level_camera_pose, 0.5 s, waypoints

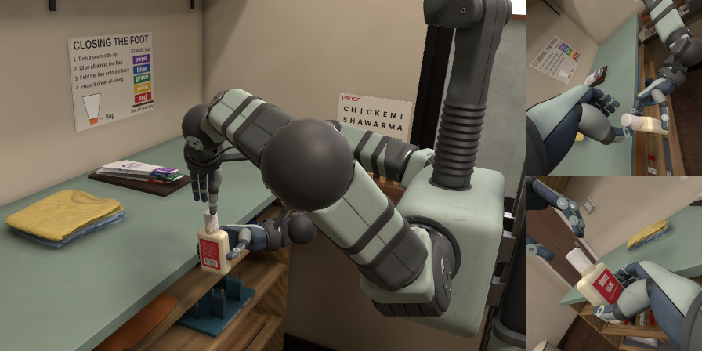R -70 470 831, -48 8 -87, -87 2 49, 53, tips 13 7 105, 18 73 106, 3 73 105, -11 72 102. L -79 364 823, 4 100 6, 22 5 -97, 39, tips 13 -13 104, 18 -66 105, 3 -65 105, -11 -66 102. Base. Camera 1331, 2 35 94, 100 -4 0
R483617458452508413413502549053t500500500i500500500m500500500r500500500 L480591456504600506522505403039t500500500i500500500m500500500r500500500 B500500500

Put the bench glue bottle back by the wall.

R490617475463522410407492536038t500515499i500490500m500496499r500497500 L480583455505600506522505403039
